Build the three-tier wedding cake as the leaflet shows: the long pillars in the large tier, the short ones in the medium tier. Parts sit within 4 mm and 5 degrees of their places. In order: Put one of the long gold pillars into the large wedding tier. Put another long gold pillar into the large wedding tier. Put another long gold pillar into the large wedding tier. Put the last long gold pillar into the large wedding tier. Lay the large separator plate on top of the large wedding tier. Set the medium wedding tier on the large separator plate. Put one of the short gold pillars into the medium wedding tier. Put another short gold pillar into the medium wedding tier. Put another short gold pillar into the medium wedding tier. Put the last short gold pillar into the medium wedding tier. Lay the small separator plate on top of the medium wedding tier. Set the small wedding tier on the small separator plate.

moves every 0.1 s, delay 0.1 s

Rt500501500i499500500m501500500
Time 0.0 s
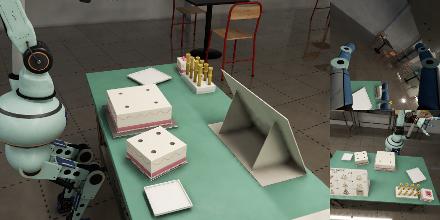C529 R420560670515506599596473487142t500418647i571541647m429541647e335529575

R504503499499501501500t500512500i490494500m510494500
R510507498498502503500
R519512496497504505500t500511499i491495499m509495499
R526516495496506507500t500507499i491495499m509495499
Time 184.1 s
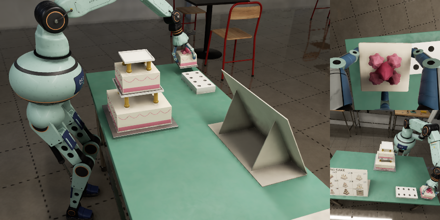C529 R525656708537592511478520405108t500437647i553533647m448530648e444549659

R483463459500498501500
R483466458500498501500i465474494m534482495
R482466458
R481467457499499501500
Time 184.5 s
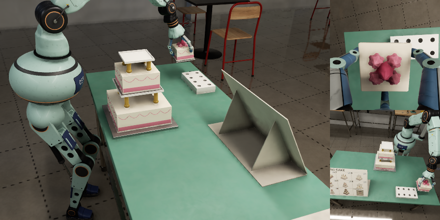C529 R517641690537592513481521404108t500437647i553532647m448530648e438529647

R481466457499499501500
R481466458499499501500i465473494
R481467459499499501500
R480466458
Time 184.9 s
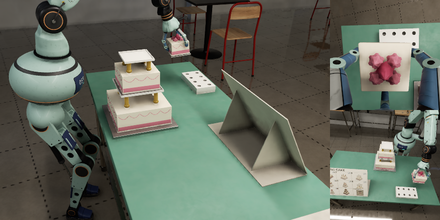C529 R510629675536592512483520404108t500437647i553532647m448530648e427513635

R479465458
R480466459500499501500
R480467459i465472494m533482495
R479468458
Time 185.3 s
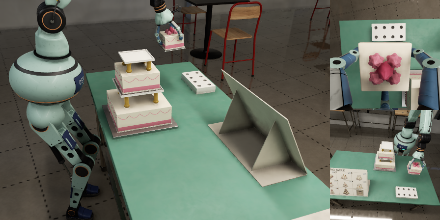C529 R500614655536592513484520403108t500436647i554532647m448530648e414502624

R478468456
R479470456
R479472455
R478475454
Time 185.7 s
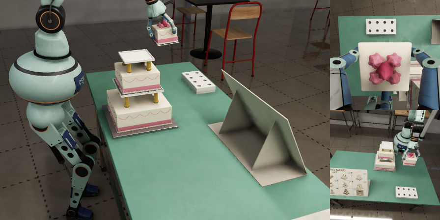C529 R492602639536592513484520403108t500436647i554531647m449530648e398495616

R478478452
R478481451
R478485449
R479489449
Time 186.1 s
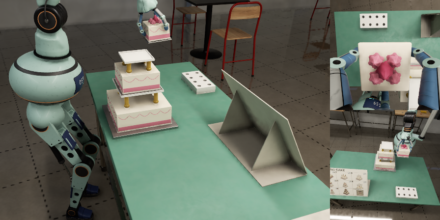C529 R481594616536592513484520403108t500436647i554531647m449530648e384491613

R479492448
R479497448
R480501447
R481505450
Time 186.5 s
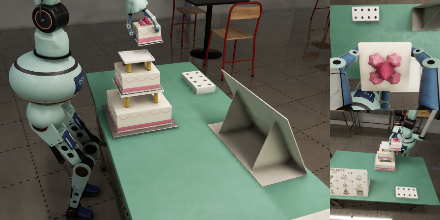C529 R473592596536592513484520403108t500436647i554531647m449530648e380491614

R482507454t500529498i465472493m531482495
R487507465
R492505477500500500500
R496502489
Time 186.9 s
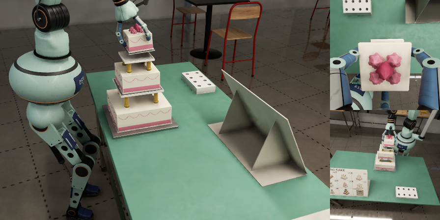C529 R466595579536592513484520403108t500436647i554531647m449530648e383491612

hold
hold
hold
Rt501529499m530482496
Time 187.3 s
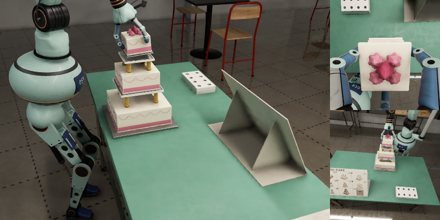C529 R465596578536592513484520403108t500436647i554531647m449530648e383491611

hold
hold
R500503499499500503500
R501506498498500505500
R501507498498500504500
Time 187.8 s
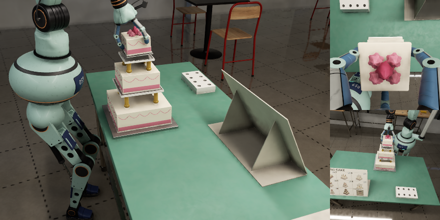C529 R465597577532594512483518403108t500436647i554531647m449530648e385492610

R500507499499500503500t501530498i464472493m529482496
R499506500
R499505500
R499505500
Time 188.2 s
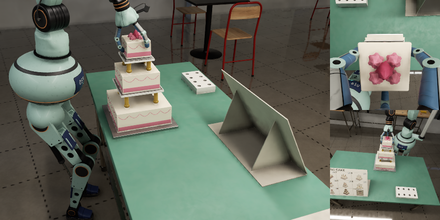C529 R465600577530595511483517403108t500436647i554531647m449530648e387492609

R499505500
hold
Rt501529499m528482496
hold
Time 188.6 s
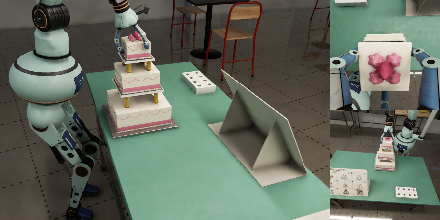C529 R465601577530595511483516403109t500435647i555531647m449530648e388492609

hold
R500503501t501515501i481486500m514491500
Rt500501500i500500501m500500501
Rt500498500i502501500m498501500
Rt500496500i503502500m496502500
Rt500489500i508505500m490505500
R500500500t500483499i515509499m483509499
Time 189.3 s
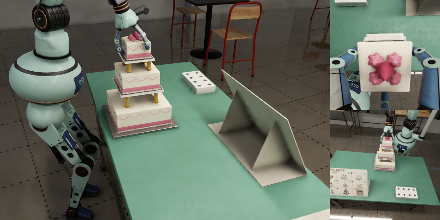C529 R465602577530595511483517403120t500430647i559534647m444532648e388492609

Rt500488499i511507499m487508499
Ri505503500
Rt500501500m498501499
hold
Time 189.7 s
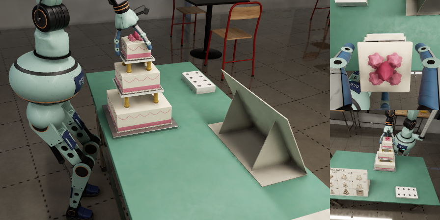C529 R465602577530595511483517403142t500419646i570540647m431540647e388492609

Rt500502501i499500500
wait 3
R500488500
R500475500
R499467500
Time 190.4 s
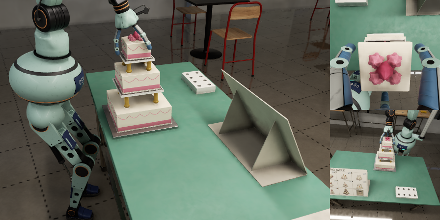C529 R465598577530595511483517403142t500420647i569540647m431540647e385492610

R500467502500501501500
R502472510498508504500
R503479520497516507500
R496483533496522505500
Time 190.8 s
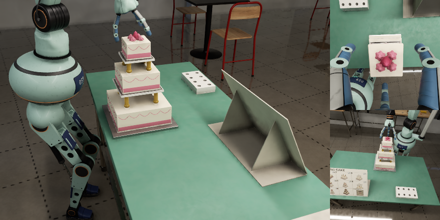C529 R465586580527596507475514404142t500420647i569540647m431540647e379491614

R486484543495526501500
R474485545497525496500
R466486541499522491500
R462488536500519489500
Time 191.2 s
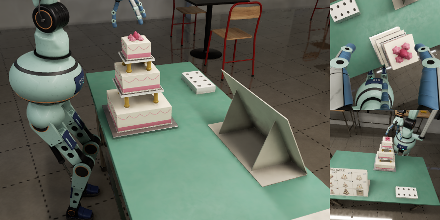C529 R456578599530595491440511421142t500420647i569540647m431540647e356491617

R462489532501517489500
R470492524502514492500
R482496514502509496500
R492499507502504498500
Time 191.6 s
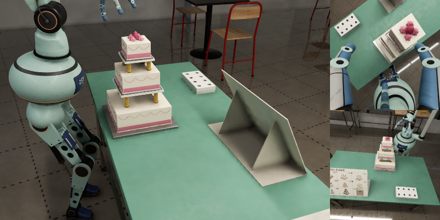C529 R444575608539591485428520433142t500420647i569540647m431540647e336497608

hold
hold
hold
hold
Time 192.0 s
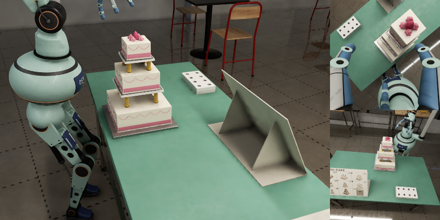C529 R443575609540590485427522435142t500420647i569540647m431540647e334497608

hold
hold
hold
hold
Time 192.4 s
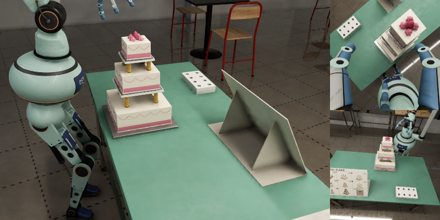C529 R443575609540590485427522435142t500420647i569540647m431540647e335497608

hold
hold
hold
hold
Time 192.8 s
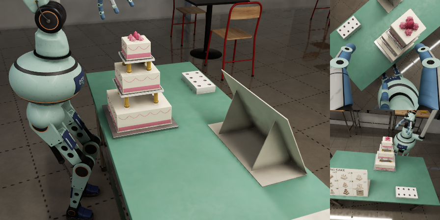C529 R443575609540590485427522435142t500420647i569540647m431540647e335497608

done
